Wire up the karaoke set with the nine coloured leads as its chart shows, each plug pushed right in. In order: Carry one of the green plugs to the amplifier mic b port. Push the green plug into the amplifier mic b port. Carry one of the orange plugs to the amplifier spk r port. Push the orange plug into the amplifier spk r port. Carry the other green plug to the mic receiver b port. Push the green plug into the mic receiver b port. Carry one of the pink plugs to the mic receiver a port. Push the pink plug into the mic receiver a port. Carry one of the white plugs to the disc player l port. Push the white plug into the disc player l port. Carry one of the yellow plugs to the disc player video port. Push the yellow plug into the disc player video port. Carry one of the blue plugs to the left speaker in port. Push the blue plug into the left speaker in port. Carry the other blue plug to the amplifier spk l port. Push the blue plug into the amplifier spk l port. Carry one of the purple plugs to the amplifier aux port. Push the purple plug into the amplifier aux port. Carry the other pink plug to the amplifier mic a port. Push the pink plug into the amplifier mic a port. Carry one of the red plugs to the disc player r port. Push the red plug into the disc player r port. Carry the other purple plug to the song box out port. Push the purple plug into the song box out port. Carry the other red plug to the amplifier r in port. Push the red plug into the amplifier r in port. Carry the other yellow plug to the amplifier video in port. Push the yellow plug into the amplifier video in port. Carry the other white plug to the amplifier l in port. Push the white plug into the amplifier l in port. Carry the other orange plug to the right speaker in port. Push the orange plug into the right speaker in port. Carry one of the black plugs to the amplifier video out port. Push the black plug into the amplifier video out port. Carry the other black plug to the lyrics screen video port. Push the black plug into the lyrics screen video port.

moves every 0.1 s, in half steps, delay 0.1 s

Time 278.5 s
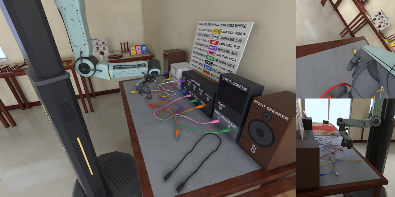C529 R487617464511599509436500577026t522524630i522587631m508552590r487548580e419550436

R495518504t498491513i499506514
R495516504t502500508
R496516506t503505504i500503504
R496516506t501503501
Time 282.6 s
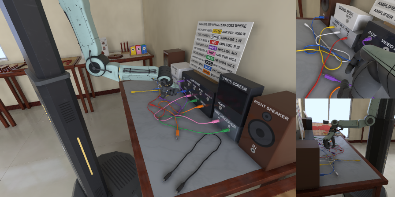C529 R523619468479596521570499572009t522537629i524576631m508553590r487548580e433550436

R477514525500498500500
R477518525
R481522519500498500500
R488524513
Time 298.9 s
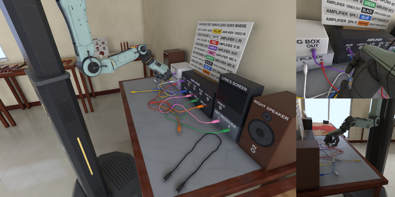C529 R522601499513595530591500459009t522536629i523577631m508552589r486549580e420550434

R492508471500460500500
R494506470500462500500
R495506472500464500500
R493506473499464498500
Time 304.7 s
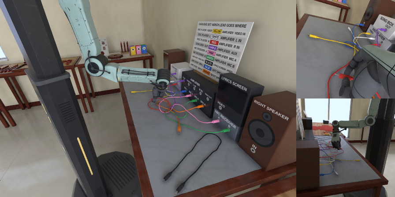C529 R503620460472596508530501595000t521542628i524567631m508552578r486550570e431550435

R531464479503556501500t503514493i503486491m500501499r500501498
R533472478500558500500t503516492i503485490
R532478476498558501500t503517491i501483489
R530482477500558500500t504518491
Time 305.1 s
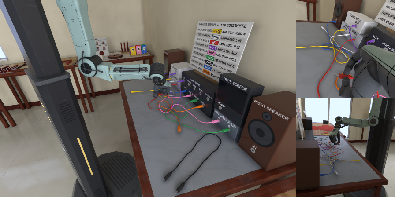C529 R510611456478595520566500575000t521543627i526567630m508553576r486552567e422551436

R530482477500558500500
R530482477499558498500
R531482479499558498500
R529484479499558498500
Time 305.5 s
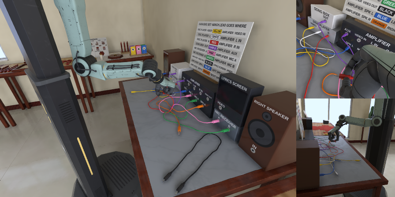C529 R517606451488595528592500539000t521543627i526567630m508554576r486552567e414550438

R529484479499558498500
R529484481498554501500
R528484482498552501500
R526484483499550498500
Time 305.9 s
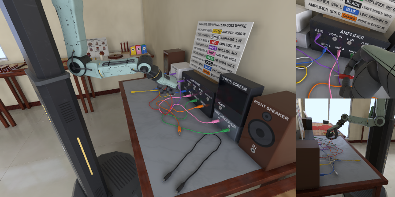C529 R524603447500595530600501497000t521543627i526567630m508554576r486552567e409549438

R524486483499548498500
R524486485497548499500
R526484484497548499500
R526484484498548501500
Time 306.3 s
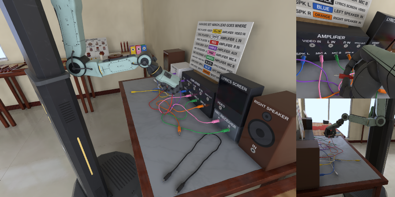C529 R530599443512595528592500460000t521543627i526567630m508554576r486552567e408549436

R526482484500550500500
R528482482500552500500
R530484483498554501500
R532486482498556501500
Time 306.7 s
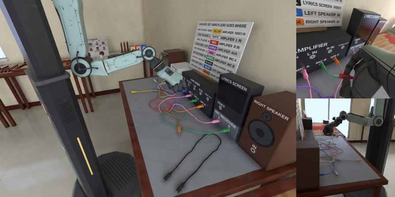C529 R536595438522595522569501428000t521543627i526567630m508554576r486552567e415550435

R535492486499554503500
R538502489499550503500
R540520492499540503500
R537534498499528503500
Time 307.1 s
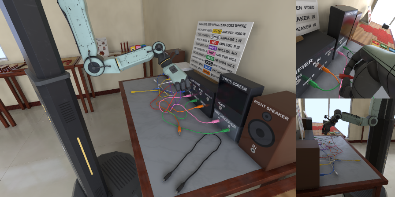C529 R544594434529595511534500406000t521543627i526567630m508554576r486552567e430550438

R530536500500516500500t505518490
R520532502500508500500
R509520501
hold
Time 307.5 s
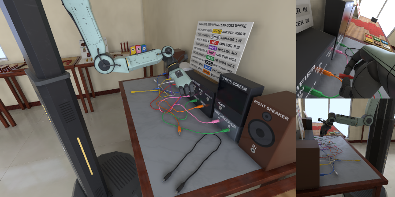C529 R551601434529595506519500402000t521543627i526567630m508554576r486552567e440549440

Rt505517491
Rt505513494i501487493m500501499
Rt504509496i500491495m500501498r500501499
Rt504507497i501493496m500501499
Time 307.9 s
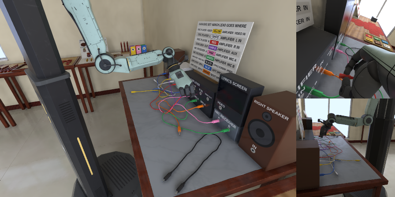C529 R552602434529595506520500402000t522543627i525567630m508554576r486552567e441549440

hold
Rt502508497r500499501
hold
R501502502
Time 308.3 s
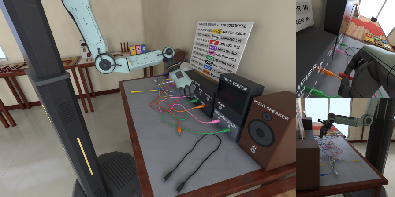C529 R552602434529595506520500402000t524543628i525568631m508555575r486552566e441549440

R508504504501498496500
R515506505501498491500
R517510505502498489500
R517510507502496489500
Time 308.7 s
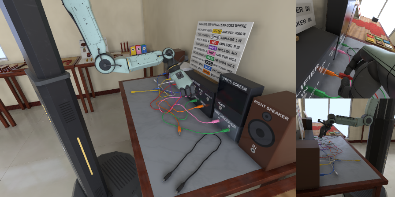C529 R553603435532594507520500402000t524543628i525568631m508555575r486552567e441549440

R517508507502496489500t501509496i502491495m500499501
R519508506503498490500t501508497
R518504504502500493500
R518500504
